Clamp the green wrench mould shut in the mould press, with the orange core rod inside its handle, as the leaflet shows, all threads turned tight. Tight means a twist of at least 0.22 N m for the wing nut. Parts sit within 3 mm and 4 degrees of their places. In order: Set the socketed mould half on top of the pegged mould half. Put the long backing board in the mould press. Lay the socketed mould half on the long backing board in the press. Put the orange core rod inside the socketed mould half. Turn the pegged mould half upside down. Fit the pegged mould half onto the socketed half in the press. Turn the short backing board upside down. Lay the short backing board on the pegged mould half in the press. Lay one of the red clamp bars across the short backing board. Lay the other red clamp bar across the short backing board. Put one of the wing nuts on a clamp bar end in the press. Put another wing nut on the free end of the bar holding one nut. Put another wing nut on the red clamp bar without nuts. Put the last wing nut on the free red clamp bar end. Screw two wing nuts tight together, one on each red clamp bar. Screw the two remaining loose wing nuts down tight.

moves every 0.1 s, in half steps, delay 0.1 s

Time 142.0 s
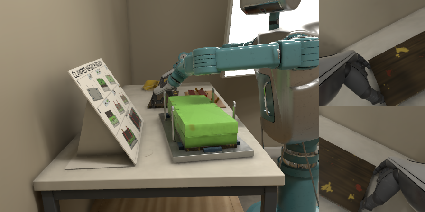C513 R510577672496595468401500512054t508500624i511595624m506544573e604523668 L500577577502595532600500493054t509500624i511406625m506456575e538520489

R491444455496494501500 L506440487504500501500t507500501m500500498
R482444430 L503440463504498501500
R474450408498492499500e486484498 L501446442504496499500
R473454398498490499500 L503450430502496499500e498466426
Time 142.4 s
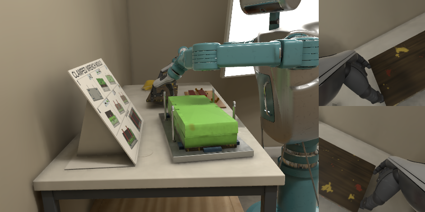C513 R508567667496594467401500512054t507500624i511595624m506544573e605521668 L500567572501595533600501495054t507500624i511406625m506456573e537515483

R472454393496490501500 L502452425502498501500e503466423
R473456391496490501500 L503452423502498501500e508472421
R473456391498490499500i504498501m500500501 L501452423504498499500e512478420
R473456391498490499500 L500452425504498499500e517478424
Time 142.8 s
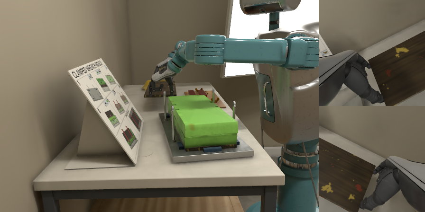C513 R503558648497594467400499507054t507500624i511595624m506544573e600518667 L499558554499595533600501500054t507499624i511406625m506456573e537509465

R475454392496490501500 L500452425502498501500e522478427
R477454392496490501500 L500452425502498501500e526480429
R477456392498490501500 L500454425502498501500e530482430
R475458392498490499500 L500454425502498501500e533482433
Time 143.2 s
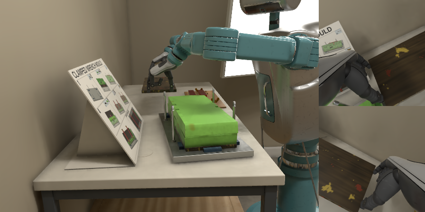C513 R497549629499594467400500503054t507500624i511595624m506544573e591516664 L498549535498594533600500504054t507499624i511406625m506456573e542505448

R475456392496490499500 L500454425502498501500
R478456395496490501500 L500454427502498501500
R481460406498490501500 L499460437
R486470424 L501468456504500501500
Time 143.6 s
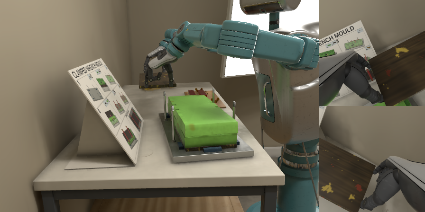C513 R492540610500594467400500498054t507500624i511595624m506544573e580513658 L497540516497595532600500509054t507499624i511406625m506456573e550502434

R492482450 L503480482
hold
hold
hold
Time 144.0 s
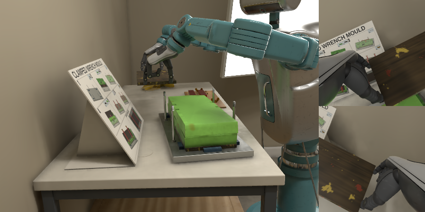C513 R490537602501594467400500497054t506501623i511595624m506544573e575511654 L496537508496594533599500511054t507499624i511405625m506456573e554502428

L502496513 B499500500
B492500500
B479501500
R507492483 L509492513 B465501501
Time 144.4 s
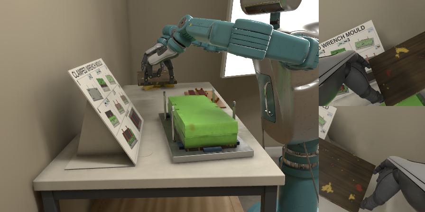C513 R491537602501594467400500497054t507501624i511595624m506544573e576512654 L498537508497594533599500511054t507499624i511405625m506456573e555502428

R510490482498496501500 B453501501
B446502501
B443502500
B444502500
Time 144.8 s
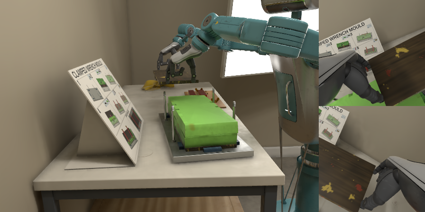C513 R513537599501594467400500496054t507501624i511595624m506544573e595511652 L520536505496594533599500511054t507499624i511405625m506456573e575502426

B449501501
B458501501
B470501501
B484501500
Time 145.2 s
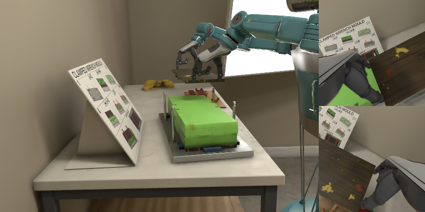C513 R535536597501594467400500496054t507501624i511595624m506544573e617511649 L542536502496594533599500511054t507499624i511405625m506456573e598502423

hold
L500498515502504501500
hold
hold
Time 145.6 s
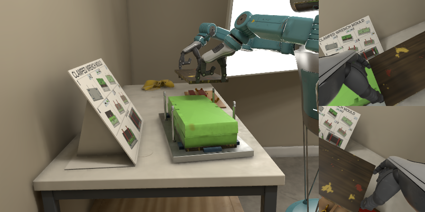C513 R536537597501594467400500496054t507501624i511595624m506544573e621512649 L543537502497594533599500511054t507499624i511405625m506456573e602502423

hold
hold
hold
R498496460 L501496490
R493496433 L497496463
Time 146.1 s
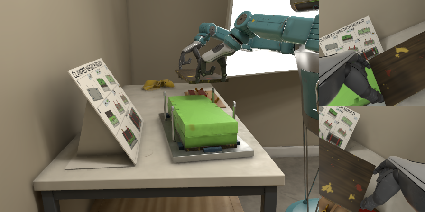C513 R536537597501594467400500496054t507501624i511595624m506544573e621511649 L543537502496594533599500511054t507499624i511405625m506456573e602502423

R490498409 L492498439
R489498394 L489498426
R489498388 L489496419
R489496388e452488444 L490496417
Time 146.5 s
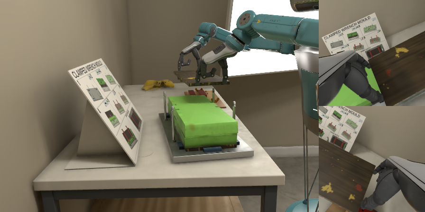C513 R534537583501594467400500496054t507500623i511595624m506544573e614511642 L541537488496594533599500511054t507499624i511405625m506456573e609505415

R489496388e454486438 L487498419e545508464
R489496388498496501500e454488431 L487498419
R489498388e455492428 L487496419
R489500388e457492422 L489498419
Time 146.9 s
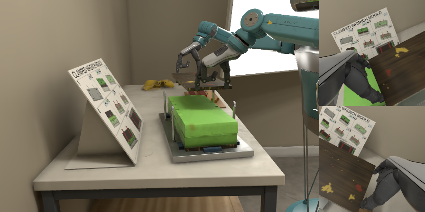C513 R531537562501594467400500496054t507500623i511595625m506544573e605509630 L538537467496594533599500511053t508499624i511405625m506456573e619507406

R489498388e464492420 L487498419
R489494388e468492415 L487496419501502502500
R490498388e473494412 L489498419
R491504395e476496413 L487504425
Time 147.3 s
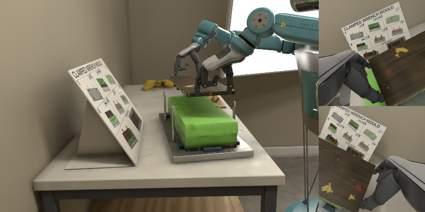C513 R527537542502594467400500495054t506500623i511595625m506544573e597507614 L535537447496594533599500511053t508499624i511405625m506456573e625509402

R494520419 L491518449
R498536445 L495536475
R502544467 L499544498
R505540478 L500540508
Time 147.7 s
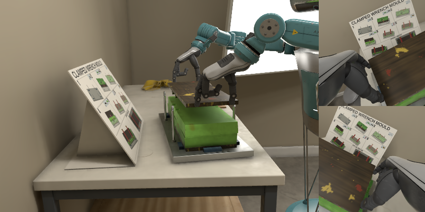C513 R524542527502594467400500495054t506500623i511595625m506544573e594509601 L533542433496594533599500512053t508499624i511405625m506456573e628512401

R507522483 L500522515
R507504485
L502496515
hold
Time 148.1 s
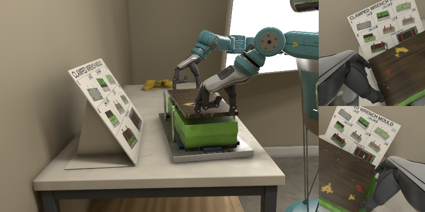C513 R524548527501594467400500495054t506500623i511595625m506544573e594512601 L533548432496594533599500512053t508499624i511405625m506456573e629513400

R505498485 L499498516
R502510486 L495508517504504501500
R502522488 L492520519
R502524486 L495526517
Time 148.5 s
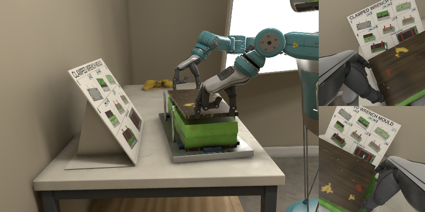C513 R524549527501594467400500495054t506500623i511595625m506544573e593513601 L533549432496594533599500511053t508499624i511405625m506456573e629514400

R504520487 L498522514502504501500i504502500
R505510497t509499501i504499501 L501510502501506502500t507502500i504500500
R501506509498496499500t508497501i503502501 L503506490t507504500i503498500m500500501
R497504522t507495501i503504501m500500501 L503502476502504501500t505505500i503496501
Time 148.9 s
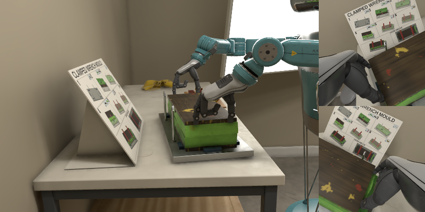C513 R524553527501594467400500495054t508500624i512595625m506544573e594515602 L532554432496594534600501510054t510500624i512405625m506456573e629515400

R496500532499498502500t504495500e506498529 L504498468t503505500
R497498524499498502500t502496500e506494523 L503496476i501498500m500500501
R499498510
Rt500499500 L501500498
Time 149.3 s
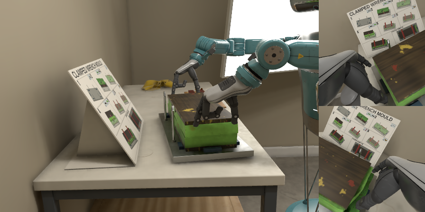C513 R524554532502594466400499493061t515495624i515599626m506544574e594515607 L533553427496594534600501508061t515505624i515401626m506456574e630515400

Rt500501500
hold
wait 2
R498498501
hold
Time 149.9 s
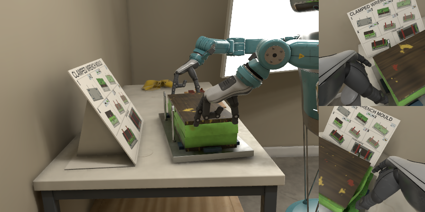C513 R524554532502594466400499493061t516495624i515599626m506544574e595515607 L533553426496594534600501508062t515505624i515401625m506456574e630515400

hold
hold
R500502492t500505500i500496500 L496502507498498499500t500495500i500505500
R502504486 L494502513498496499500
R501504484 L495502517t500499500i500501500
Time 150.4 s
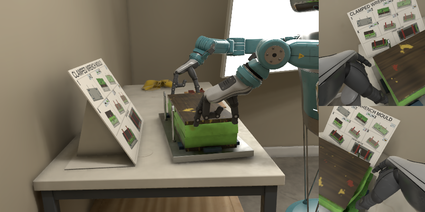C513 R523553532502594466400499493060t516496624i515598626m506544574e594515606 L533554427496594534600501509060t515504624i515402625m506456574e630515400

R501502484i500501500 L499500518t500499500i500501500m500500499
R501500482t500501500i499500500m500500499 L499500518t500499500i500501500m501500500
R501500482 L499502516m500500499
R501502482i500499500m500500498 L499502516
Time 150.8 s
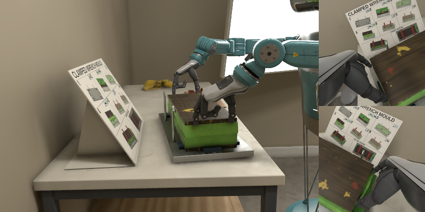C513 R524554529502594466400499493056t514499624i515596626m506544574e594515603 L532554430496594533600501510056t514502624i515406625m506456574e629515400

R503502482 L499502518t502498500i500502500
R504502480 L498502520m500500499
R504502480 L498500520
R504492480 L497492518t506497501
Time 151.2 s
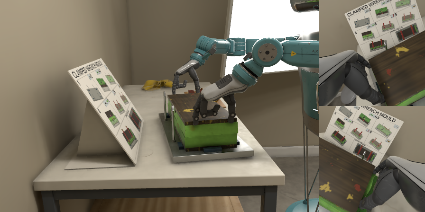C513 R523553527502594467400500494056t509499624i512595625m506544572e593515602 L532554432496594533599501511056t509501623i512406625m506456573e628515400

R503482482 L497482516
R505482483 L499480516e498488501
Li504503501
hold
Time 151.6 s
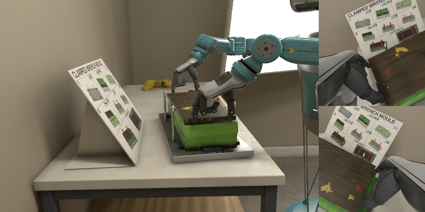C513 R523552527502594467400500494055t507500624i511596625m506544572e593514601 L532552432496594533599500511055t508500624i511405624m506456573e628514401

Lt507499501
Li504503501
R511498485496500501500 L499502516
R517502484 L499508516502506501500
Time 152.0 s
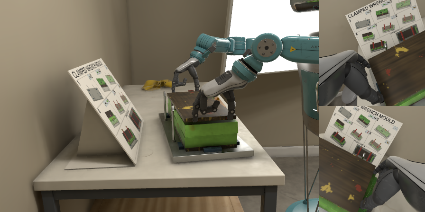C513 R523551527501594467400500494055t507500624i511596625m506544572e593514601 L532551432496594532599501511055t508500624i511405624m506456573e628513400

R515510486 L499510516
R509514486 L500510513
R506510495t508499501i504500501 L501506502504506501500t507500501i503501501m500500501
R501504509499494502500t508497501i504501501m500500501 L503504490t507503501i503498501
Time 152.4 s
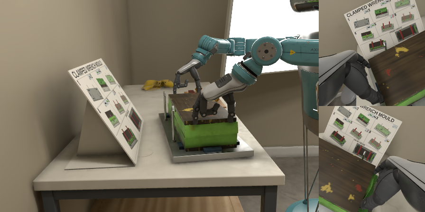C513 R525553527501594466400499496055t507500624i511596625m506544572e594515603 L532553432496594533599501510055t508500624i511405624m506456573e628514400

R499502523t506495500i503502500m500500502 L503500476501504502500t506505501i503497501
R499500531t504495500 L504498468t504505500i502497500m500500501
R499498525 L501498475i501498500
hold
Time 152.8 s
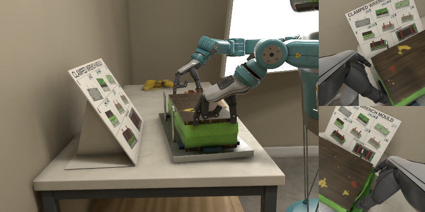C513 R525554531501594466400499493060t515496624i515598625m506544574e594516607 L533554428496594534600501507061t515505625i514402625m506456574e630515400

hold
hold
R499478502e500482500 L500494500
R501456504t500504500i501496500e502470501 L500490500
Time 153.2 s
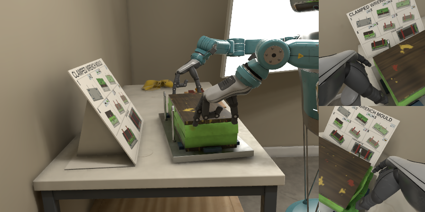C513 R525553533501594466400499493061t515495624i515598625m506544574e595516608 L533553427496594534600501507062t515505624i515401625m506457574e630515400

R502446520t500509500i501491500 L500488500
R507450540502500501500t500513500i500487500 L500488500
R514468571506498500500t500512500i500487500 L500490500
R519484596508498500500t500512500i500487500 L500490500
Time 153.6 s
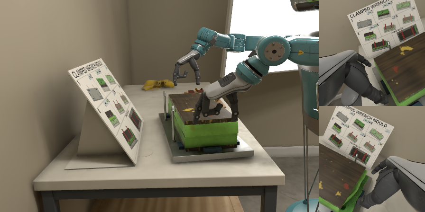C513 R525543537501594467400498493049t516503624i516590625m506544574e596510611 L533551427496594534600502507062t515505624i515401625m506457574e630514400

R521494607508500500500t500512500i500489500e534494580 L500488500
R521496607509500499500i500495500e539494577 L500488500
R521496609509498499500t500502500i500496500e541498571 L500490500
R521496609509498499500t500502500e545498566 L500490500
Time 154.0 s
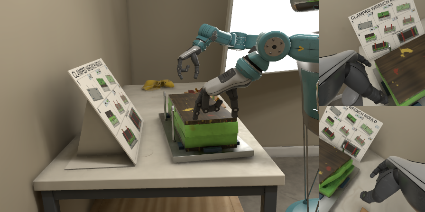C513 R530541559500596473400498493029t516517624i515576625m506544574e603509627 L533549427496594534600502507062t515505624i515401625m506457574e630514400

R521494609508498500500t499500500 L499488502
R521494607508498500500t500508499i500491499m500500498 L500488500
R520498606509500499500t500501500i500499500m500499500 L500490500
R519498608509500499500t500501500i500501500 L500490500
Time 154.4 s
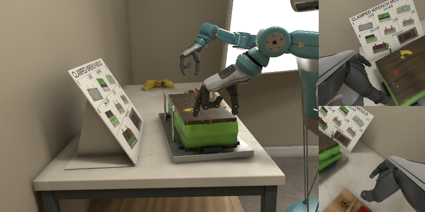C513 R534540583500598478400498491025t515518624i515573625m506544574e614509641 L533547427496594534600502507062t515505624i515401625m506457574e629513400

R521496609509500499500m500500501 L500490500
R521494609508500500500e549494538 L500488500
R521496607508498500500 L500488500
R521496607508498500500 L500490500
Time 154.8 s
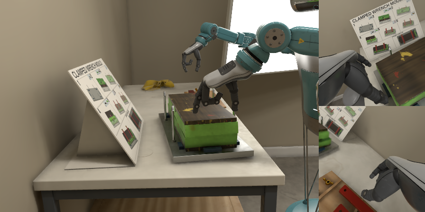C513 R539539607500599485400499491024t515520624i515574625m506543574e625510651 L533544427496594534600502507062t515505624i515401625m506457574e629512400

R521498607509500499500 L500490500
R521496609511500499500 L500488500
R521494609510500501500 L500488500
R521494609508500500500 L500486500
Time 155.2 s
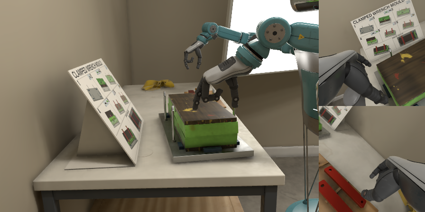C513 R544539630500600491401500490024t515520624i515574625m506543574e634511657 L533542427496594534600501507062t515505624i515401625m506457574e629512400

R521496607508500500500 L500486500
R520496605508498500500 L500486500
R517498589508498500500e513492506 L500488500
R512498569506500500500 L500488500
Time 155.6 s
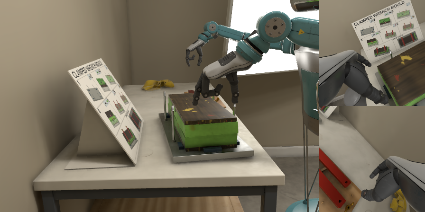C513 R548537654500600497401499489024t515520624i515574625m506543574e640511660 L533539427496594534600502507062t515505624i515401625m506457574e628511401

R507498538
hold
R500500500
L498500499
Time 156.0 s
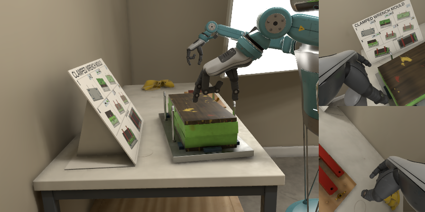C513 R550537663500600500401500489024t515520624i515574625m506543574e641510660 L533537427496594534600501507062t515505624i515401625m506457574e628511401

hold
B501501500
B502505498
B505514496
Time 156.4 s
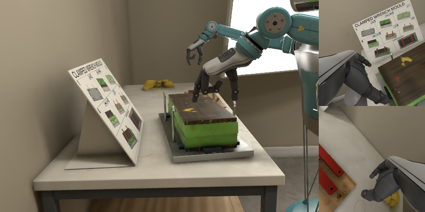C513 R550537663500600500401500489024t515520624i515574625m506543574e641510660 L532537426496594534600502507062t515505624i515401625m506457574e628511401

B508525493
B511536490
B514544487
B517550485
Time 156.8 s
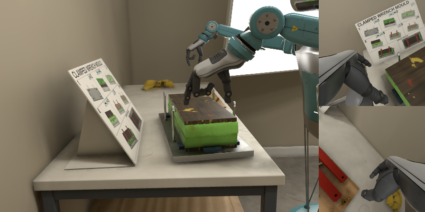C513 R549537654500600500400500492024t515520624i515574625m506543574e640510651 L525537418497594534600502505062t515505624i515401625m506457574e621511392

B519555483
B520559482
B520561482
B520561482
